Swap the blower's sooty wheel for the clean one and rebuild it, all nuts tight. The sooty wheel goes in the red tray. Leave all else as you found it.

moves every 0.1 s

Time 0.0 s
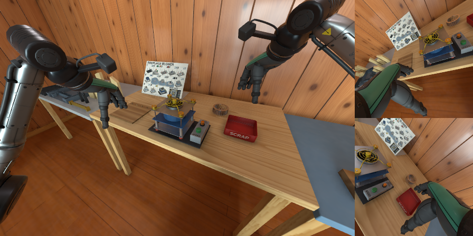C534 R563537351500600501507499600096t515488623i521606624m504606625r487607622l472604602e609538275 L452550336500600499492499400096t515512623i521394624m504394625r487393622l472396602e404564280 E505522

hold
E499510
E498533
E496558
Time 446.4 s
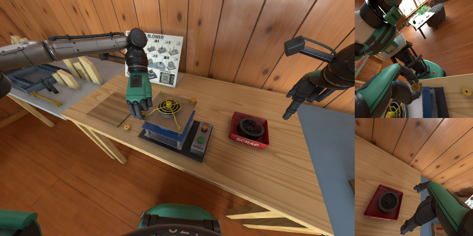C549 R591562323500600500561500579096t515488623i523606624m506606626r490540566l478539560e632527240 L470578329500600500496500600018t515471625i524439625m506436625r490457556l478458551e414521298 E504541

Lt500501500i500498500m500498500
L502500500500494500500t499501500i500498500m500497500
L501499500500487500500t499502500i500497500m500497500
L500499500500475499500t499506499i500491500m500495500r500502504l500501503
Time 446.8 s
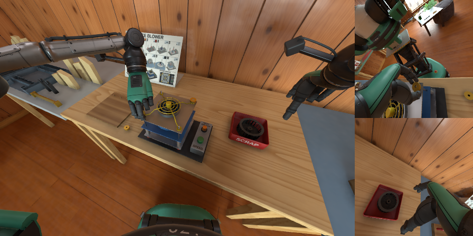C549 R591562323500600500561500579096t515488623i523606624m506606626r490540566l478539560e632527240 L470578329500600500482500598025t515474625i524435625m506433625r490457556l478458551e412521297 E504541

L499500500500459499500e473500482
L498500500500448499500t500503500i500495500r500502507l501502506
L499499500500445499500r500500504l500501504
L499499500500445499500t500499500r500500504l500500502e463500464
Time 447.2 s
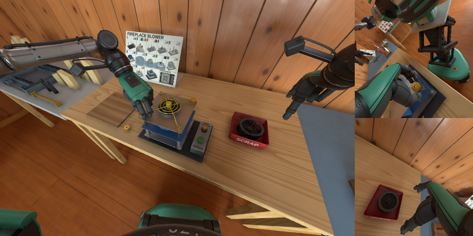C549 R591562323500600500561500579096t515488623i523606624m506606626r490540566l478539560e632527240 L470578329500600500420500559034t515478625i524429625m506429625r490459562l478461557e399523288 E504541

L499499500500444499500l500500502
L500499500500445499500r500500502
L500499499500446499500r500500502
Re500501500 L500499500501449498500l500500502e480500467
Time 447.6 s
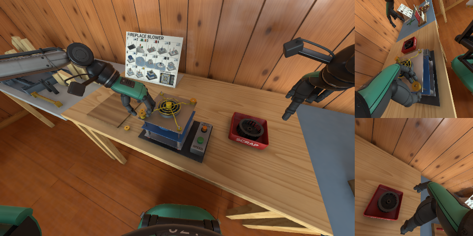C548 R591562323500600500561500579096t515488623i523606624m506606626r490540566l478539560e632527240 L470578329499600499402499482033t515477624i524429625m506429625r490459565l478461558e387523272 E504541

L500499500501452498500r500501501
L500498499501455499500l501500501
L501499499500456500500
L501499500500456500500
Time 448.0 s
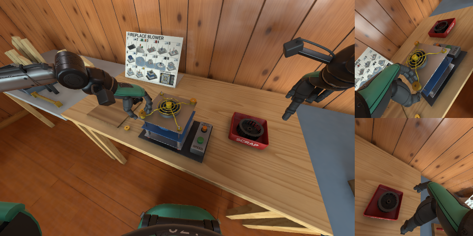C548 R591562323500600500561500579096t515488623i523606624m506606626r490540566l478539560e632528240 L470578329500600499434499425033t515477624i524429625m506429625r490460566l479461560e383523265 E504541

L500499500501455500500
L500499500501452500500
L501500500500449500500e523481533
L501500501500447500500
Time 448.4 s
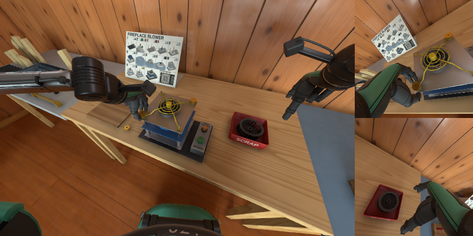C549 R591562323500600500561500579096t515488623i523606624m506606626r490540566l478539560e632527240 L470578329501600499501499400033t515477624i524429625m506429625r490460566l479461559e388518273 E504541

L501499501500445501500
L501499501500444501500e547482544
L501500500500444501500
L500500499499445501500e548484530
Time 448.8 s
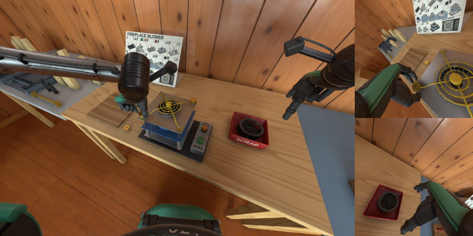C549 R591562323500600500562500579096t515488623i523606624m506606626r490540566l478539560e632528240 L470578329502600500574499433033t515477624i524429625m506429625r490460566l479461559e405512290 E504541

L500500499498445501500e548470519
L500499500499444501500e546469512
L501498500500451501500e535478507
L500498500499472500500
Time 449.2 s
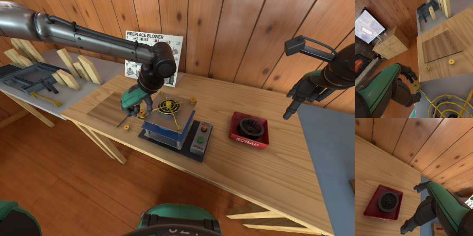C549 R591562323500600500561500579096t515488623i523606624m506606626r490540566l478539560e632527240 L470578329500600501600500496033t515477624i524429625m506429625r490460566l479461559e423501296 E504541

L499499500499491500500
L499500500
hold
Lt500497500i500504500m501504500
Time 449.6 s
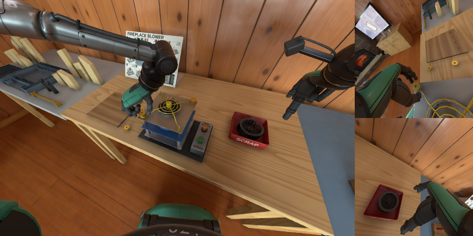C549 R591562323500600500561500579096t515488623i523606624m506606626r490540566l478539560e632528240 L470577329500600500600500504033t515477624i524429625m506429625r490460566l479461559e425501297 E504541

Lt500496500i500505500m501505500
L500500501t500496500i500505500m500505500
L500500501500501500500t500496500i499505500m500505500
Lt500497500i499505500m500505500
